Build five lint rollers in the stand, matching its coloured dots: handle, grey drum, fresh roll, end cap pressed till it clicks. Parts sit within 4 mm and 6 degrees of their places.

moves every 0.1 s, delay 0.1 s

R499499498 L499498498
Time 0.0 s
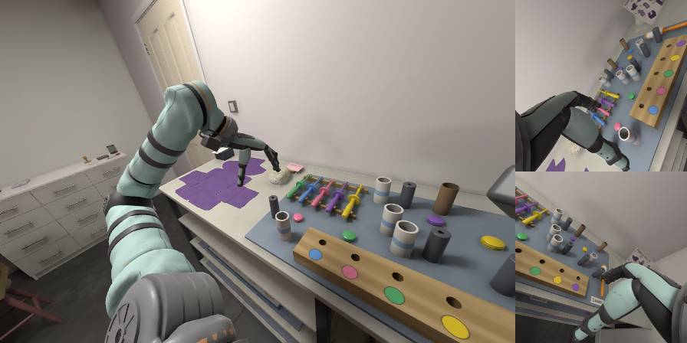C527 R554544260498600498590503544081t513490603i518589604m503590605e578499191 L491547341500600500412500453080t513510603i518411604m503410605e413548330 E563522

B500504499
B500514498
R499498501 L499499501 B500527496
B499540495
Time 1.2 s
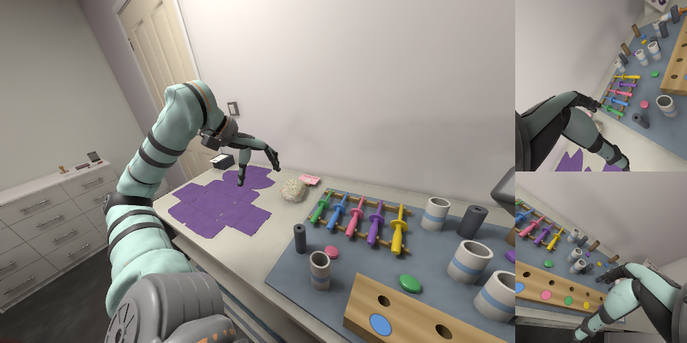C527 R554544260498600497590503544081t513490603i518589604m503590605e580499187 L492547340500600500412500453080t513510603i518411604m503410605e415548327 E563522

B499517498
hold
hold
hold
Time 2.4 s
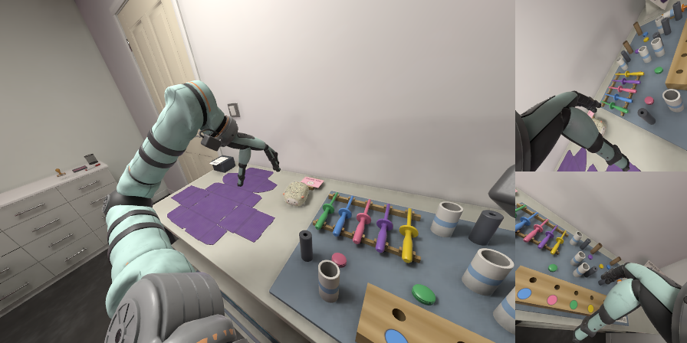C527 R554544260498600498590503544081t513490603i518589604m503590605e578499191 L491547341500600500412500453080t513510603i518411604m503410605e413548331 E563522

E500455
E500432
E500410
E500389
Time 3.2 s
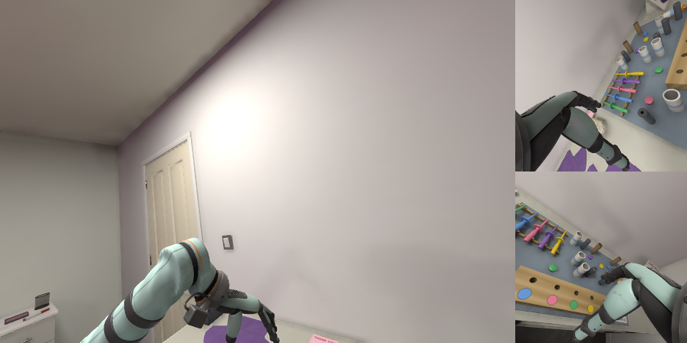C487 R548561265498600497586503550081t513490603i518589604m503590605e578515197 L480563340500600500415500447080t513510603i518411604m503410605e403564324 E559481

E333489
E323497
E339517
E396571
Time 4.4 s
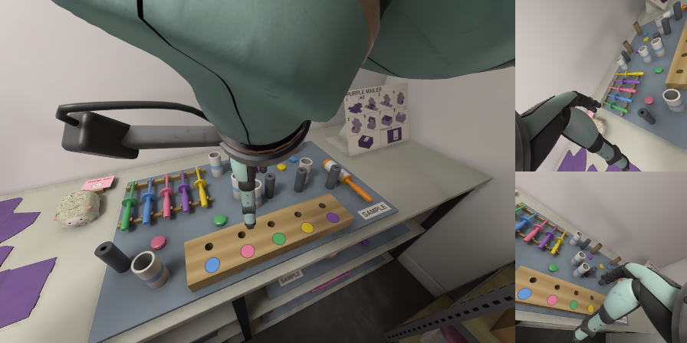C542 R498539292501600497508503600081t513490603i518589604m503590605e570493278 L397541279500600500496500400080t513510603i518411604m503410605e366543206 E503530

hold
hold
hold
hold
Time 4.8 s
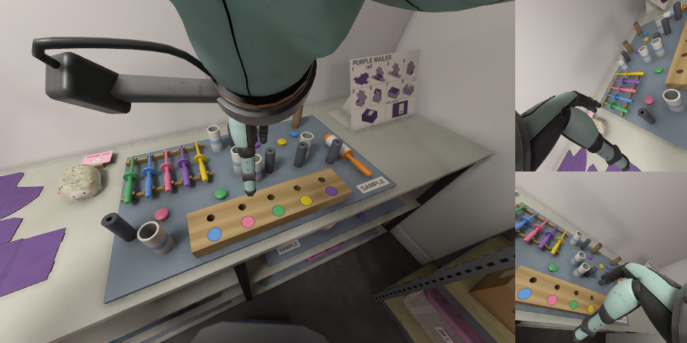C547 R498537293501600497508503600081t513490603i518589604m503590605e570491279 L397539280500600500496500400080t513510603i518411604m503410605e366541208 E503536

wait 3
L500499499
L499500501500501499500
L498502503500502497500
L497504506500503496500e498510506
L495506509500504494500e498513510
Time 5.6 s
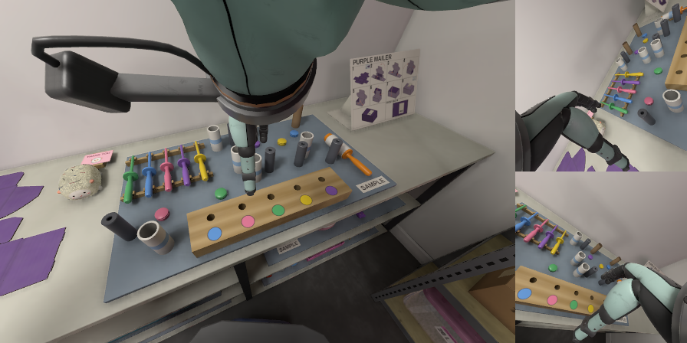C547 R498537293501600497508503600081t513490603i518589604m503590605e570491279 L396540281502600500494500400080t513510603i518411604m503410605e366542208 E503536

L494509512500506493500e498516511
L494513515500507492500e498518513
L495516519501508491500e498521516
Re498500501 L496518523501510490500e499523519
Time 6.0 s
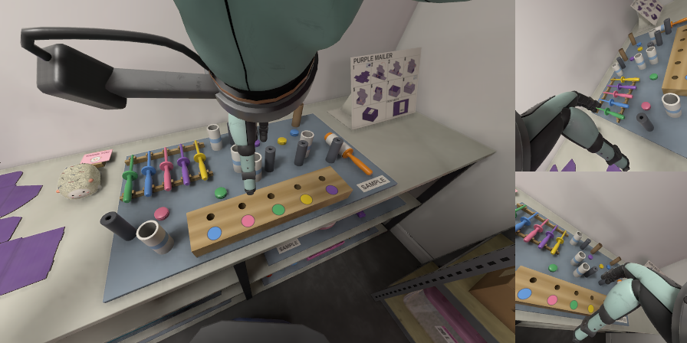C547 R498537293501600497508503600081t513490603i518589604m503590605e570491279 L394545287513599498486500401080t513510603i518411604m503410605e365548212 E503536

L498522527501511489500e500523525
L502525532502512490500e501524527
L507527536503513491500e503525533
R501499499 L513529539503514491500e505524536
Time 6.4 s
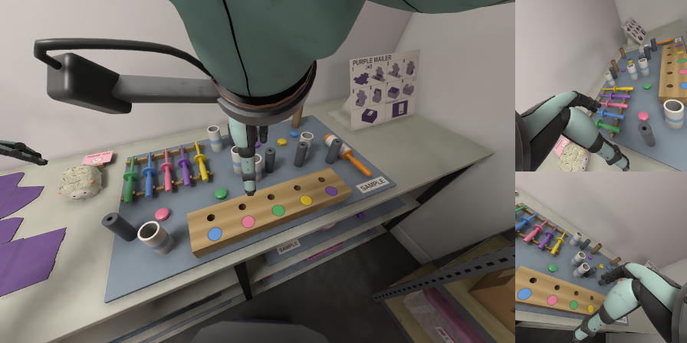C547 R498537293501600497508503600081t513490603i518589604m503590605e570492280 L393556300529596496469505405080t513510603i518411604m503410605e365559222 E503536

L519530542503515492500e507519539
L524531543503515494500
L529530543504515496500
L534529542504516498500e514509545
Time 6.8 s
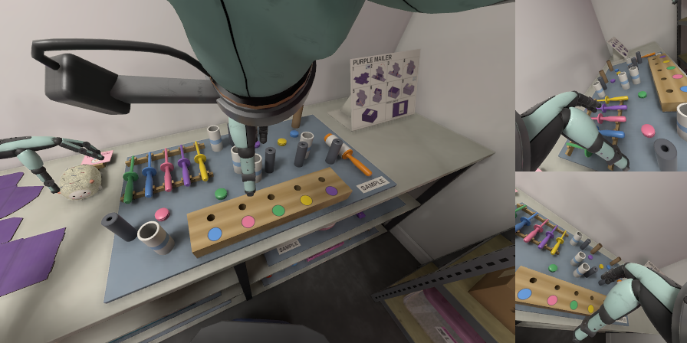C547 R498537293501600497508503600081t513490603i518589604m503590605e570491279 L401570318539592491449513415080t513510603i518411604m503410605e368567239 E503536

L537527540505516501500e515501544
L537525537506514503500e516498542
L536522534506514505500e518495541
L534519531506513507500e519491539
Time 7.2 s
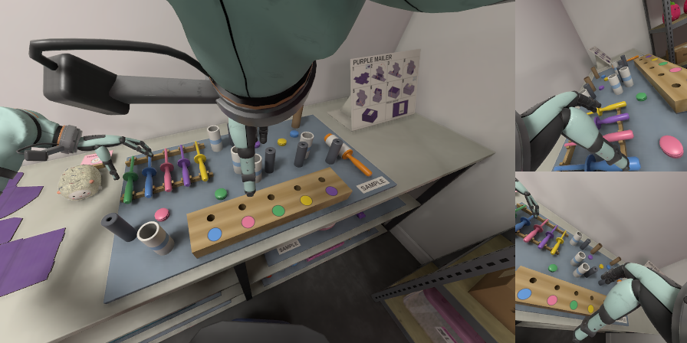C547 R498537293501600497508503600081t513490603i518589604m503590605e570491279 L416583336536592487430517430080t513510603i518411604m503410605e374568259 E503536

L530516528507512508500e518487535
L524513525507511510500e518485531
L519510522507510510500e517484527
L515506519507509510500e516484523
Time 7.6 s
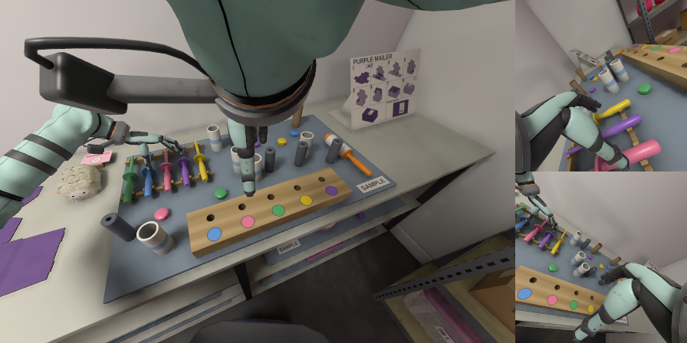C547 R498537293501600497508503600081t513490603i518589604m503590605e570491279 L428591350521597489416512447080t513510603i518411604m503410605e382563274 E503536

L510504516506507510500e514485519
L507502513505506509500e513487516
L504500510505505507500e510489512
L503498508504503505500e508491509
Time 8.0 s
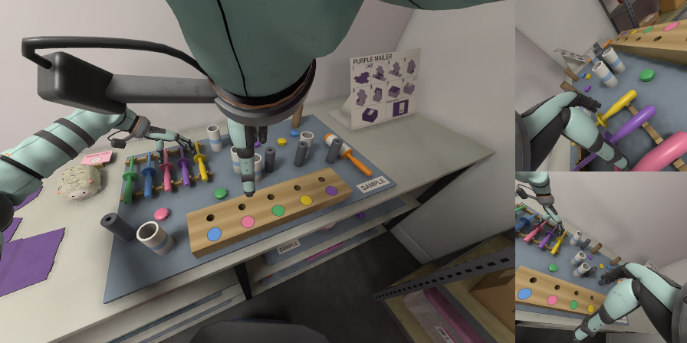C547 R498537293501600497508503600081t513490603i518589604m503590605e570491279 L432594358506600495409504459080t513510603i518411604m503410605e388556283 E503536

L501498504502501504500e506495506
L501498501501501502500e504498504
hold
hold
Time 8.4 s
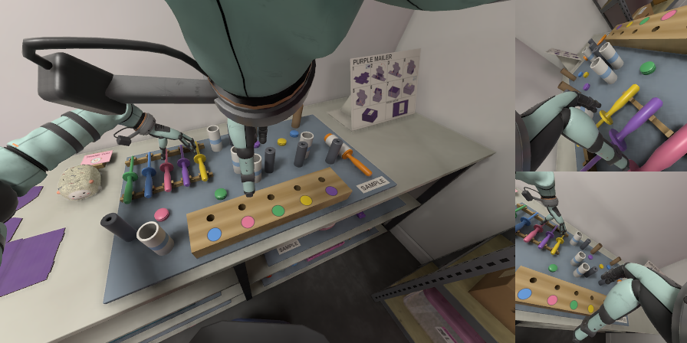C547 R498537293501600497508503600081t513490603i518589604m503590605e570491279 L432594361500600499407500462080t513510603i518411604m503410605e390553285 E503536

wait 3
L502497498
L502496497
hold
hold
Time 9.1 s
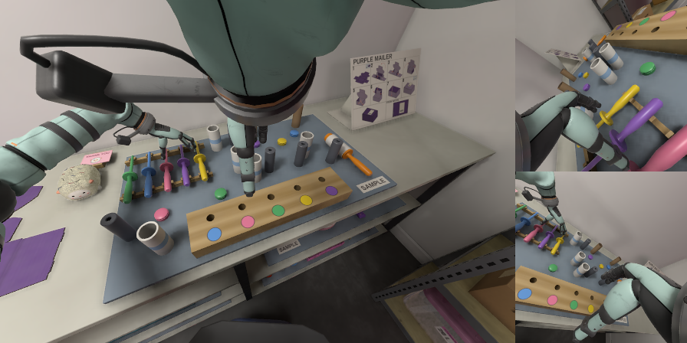C547 R498537293501600497508503600081t513490603i518589604m503590605e570491279 L433594360500600499407500462080t513510603i518411604m503410605e389552285 E503536

L501503499t500499500i500501500m500501500
L501506499501500500500t500494501i500506501m500507500
L501507499t500489501i500511501m500512500
L500507499t500485501i500514501m500512500
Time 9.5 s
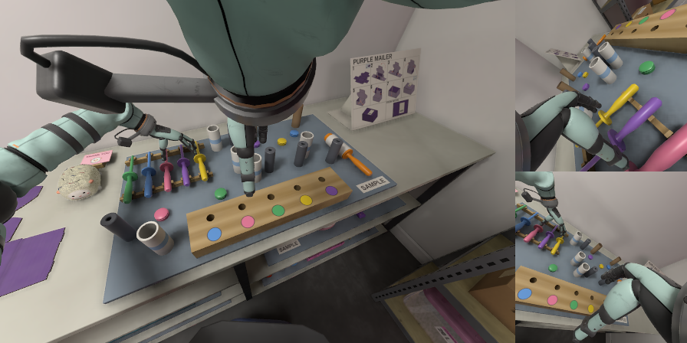C547 R498537293501600497508503600081t513490603i518589604m503590605e570491279 L433596360501600499408500462080t513508604i518413605m503412605e389553284 E503536

Lt500487500i500512500m500512500
L501500499t500489500i500511500m500512500
Lt500488500i500511500m500512500
Lt500487500i500512500m500512500
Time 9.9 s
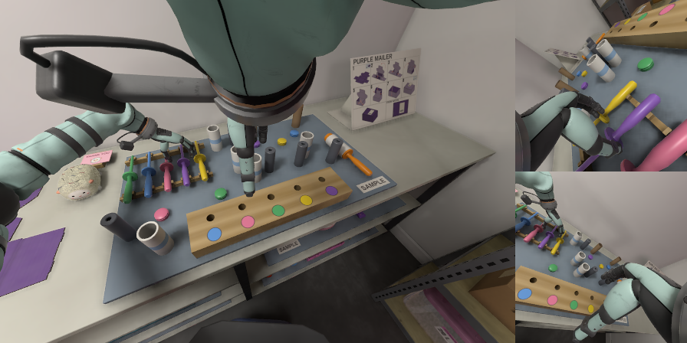C547 R498537293501600497508503600081t513490603i518589604m503590605e570491279 L432598360500600500407500462051t513493605i518429606m504428605e389555284 E503536

Lt500495500i500502500m500501500
Lt501483496i500510497m500506498
Lt500498500i500503500m500504500
Lt500494499i500507499m500504500
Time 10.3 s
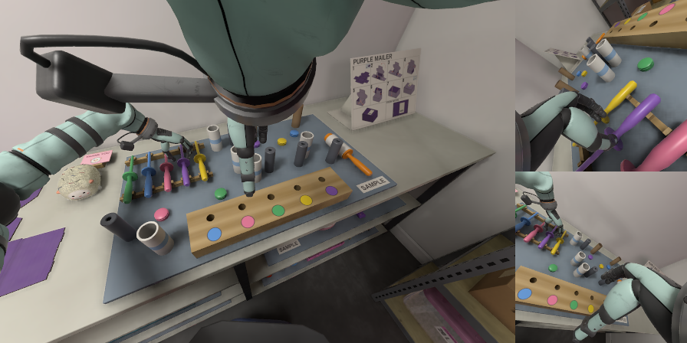C547 R498537293501600497508503600081t513490603i518589604m503590605e570491279 L432598360500600500407500462030t513481604i518439605m504436605e389555284 E503536

Lt499504501i500498501m500500501
L502503497t500497500i500502500m500501500
L503508495501500501500t500503501i500498501
L502513496
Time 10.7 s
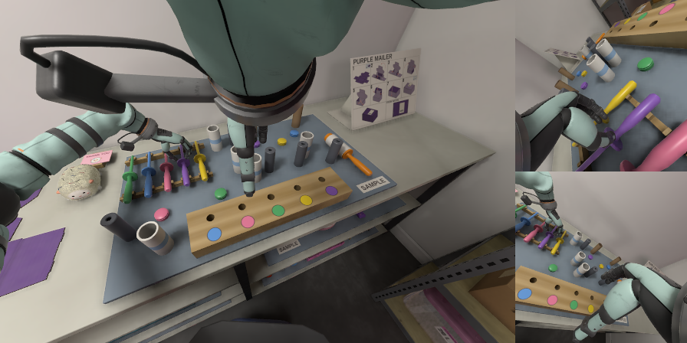C547 R498537293501600497508503600081t513490603i518589604m503590605e570491279 L433599360500600500408500462023t513477604i518442605m504440605e389555284 E503536

L501515497501499500500
L501514498
L501510498t500497500i500504500m500502500
L502505499t500494500i500506500m500505500
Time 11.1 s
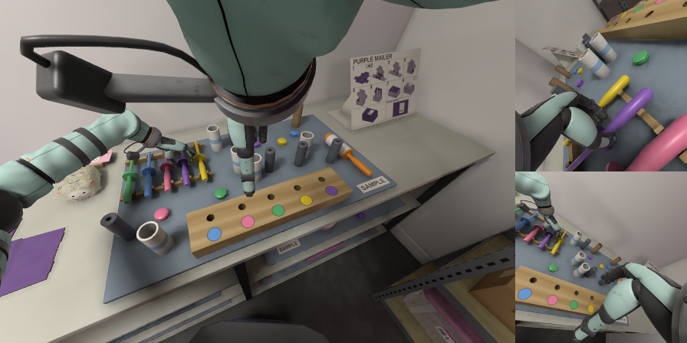C547 R498537293501600497508503600081t513490603i518589604m503590605e570491279 L433606359500600501408500461025t513479605i518442606m504441605e388558283 E503536

L502501499i500507500
Lt500495500i500507500m500505500
Lt500495500i500506500m500505500
Lt500497500m500505500
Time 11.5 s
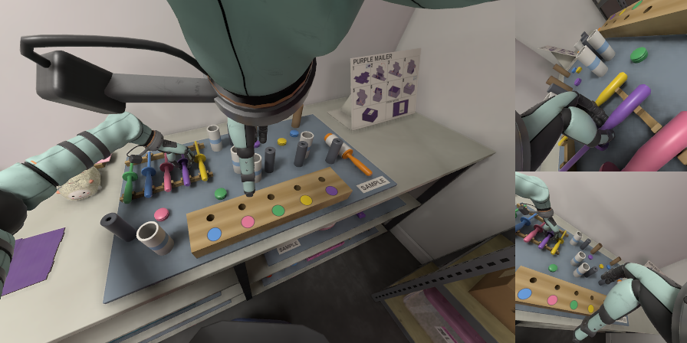C547 R498537293501600497508503600081t513490603i518589604m503590605e570491279 L433608359500600501408500461014t513474605i518449606m504446605e389559283 E503536

Lt500500499i500502499m500505500
R501497499 L500497499t500496499i500506499m500500499
R501491499 L501491499t501490497i499508497m500500499
R501483498 L501482498501500501500t501484495i499511496m500501498
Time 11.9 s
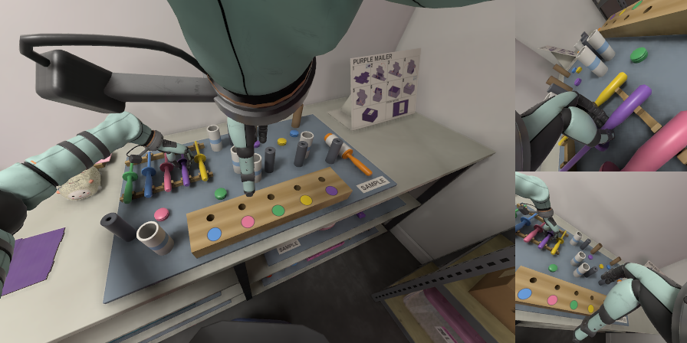C547 R498537293501600497508503600081t513490603i518589604m503590605e570491279 L433607359500600501408500461011t513474605i518451606m504451605e389559283 E503536

R503475498 L501469498502500501500t501484495m500503499
R506471497500501500500 L501459498503500501500t502485495
R517474496500505500500 L502452498505500502500
R530481494500510500500 L502448498507500503500
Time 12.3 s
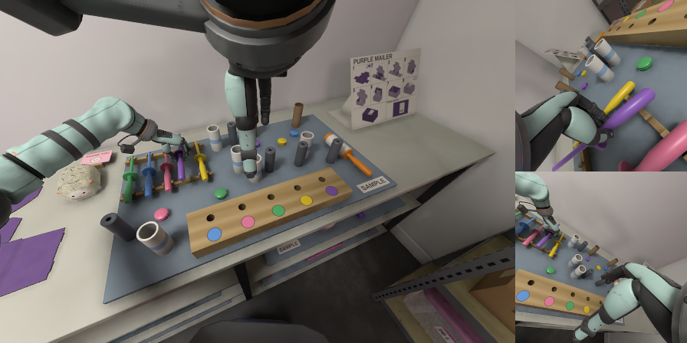C547 R499527292501600497508503600081t513490603i518589604m503590605e571487274 L433596359499600504408500461009t512472604i518451606m504450605e387554282 E503536

R543490493500513500500 L503446498508500504500e497474497
R550496492500515500500 L504447497508500504500e499474498
R553498491500517500500 L510448496509501504500
R552499490500517499500 L518451494512501504500
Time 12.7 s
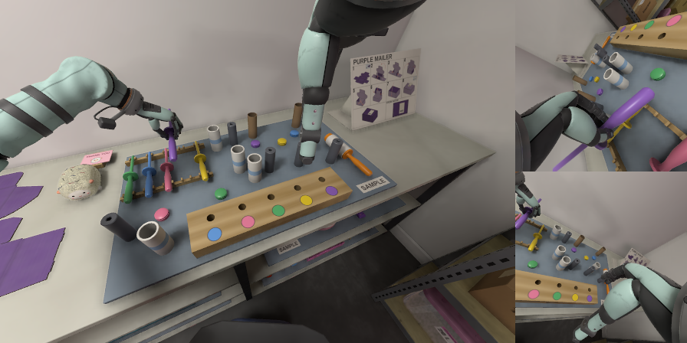C547 R515522290500600497526503596081t513490603i518589604m503590605e584485266 L434573359493599515408500461009t512472604i518451606m504450605e385542280 E503536

R549499491500516499500 L529460492514500505500
R545499492500515499500 L538468490515500506500
R535500494500511499500 L545479489516500507500
R523500496500507499500 L550488488516500507500
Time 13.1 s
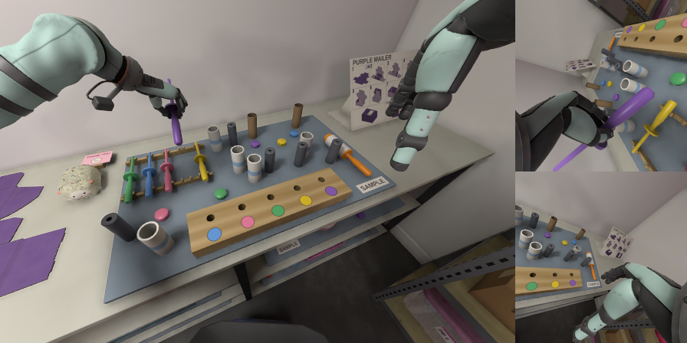C547 R536522287499600497549503587081t513490603i518589604m503590605e599487256 L445555357485592535408500462009t512472604i518451606m504450605e386535281 E503536

R511499497 L552495488516500506500
L551500488516500506500
L551502488516501506500
L552502488515501506500t504486496m500504498
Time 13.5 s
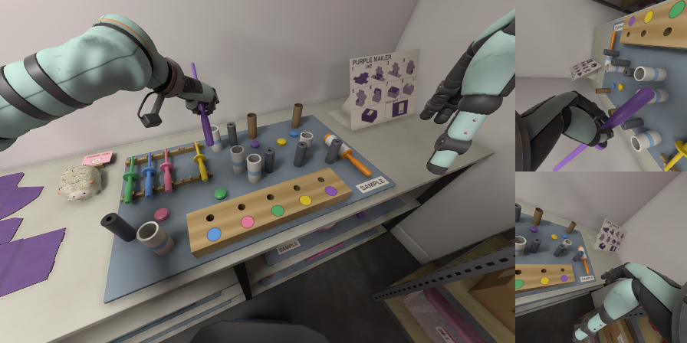C547 R542523286499600497554503584081t513490603i518589604m503590605e602488253 L467553353476579556408499461009t512472604i518451606m504450605e393534288 E503536

L552502488515500506500
L551502488515500506500
L551503488515501506500
L551503488515501506500
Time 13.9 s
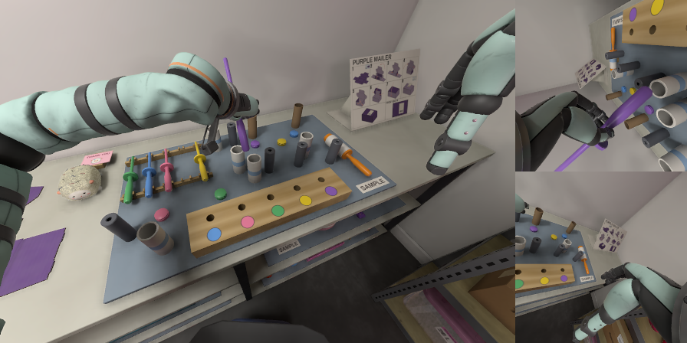C547 R542523286500600497554503584081t513490603i518589604m503590605e602488252 L490554349469561573408499461008t513472605i518451606m503451604e410534298 E503536

L551503488515500506500
L551503488516500506500
L551504488516501506500e557504505
L550504489515501506500
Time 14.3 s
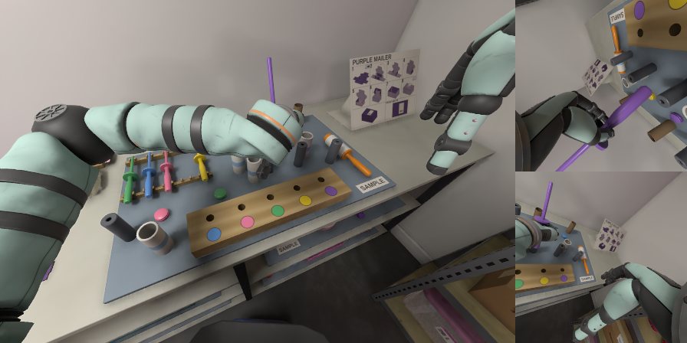C547 R542523286500600497554503584081t513490603i518589604m503590605e602488252 L513555345464539585408499461008t514472605i518451606m503451604e434537305 E503536

L549507489515500506500t501486495i499511496m500502499
L548513489515500506500
L545520490514501505500e551513488
L539527492512501505500
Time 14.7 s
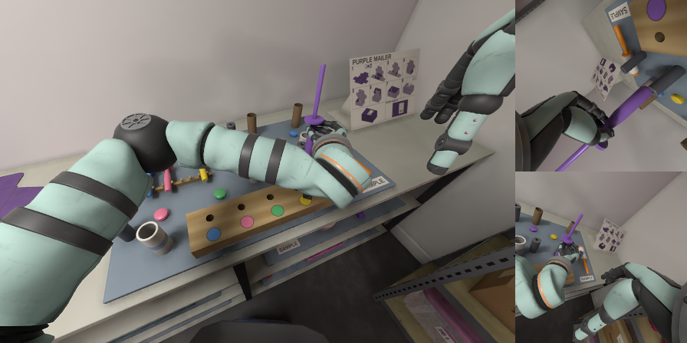C547 R542523286500600497554503584081t513490603i518589604m503590605e602488252 L535558341462515591408500461008t513472605i517451606m503450604e459541304 E503536

L527534495508501504500
L516538497505501502500
L506531498502500501500
L500520499e506509497
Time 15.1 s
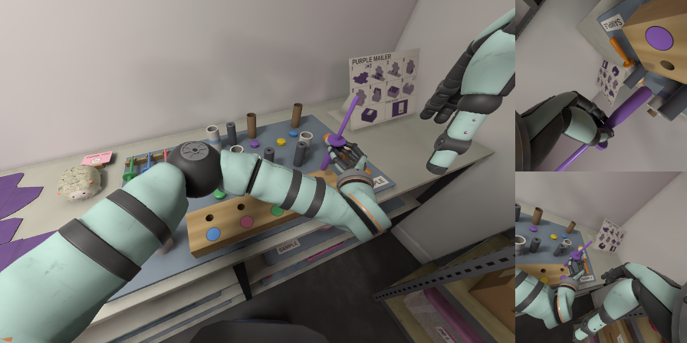C547 R542523286499600497554503584081t513490603i518589604m503590605e601488253 L549572338462500592408500462008t513472604i517451606m503450604e474550298 E503536

L498509500
hold
hold
hold
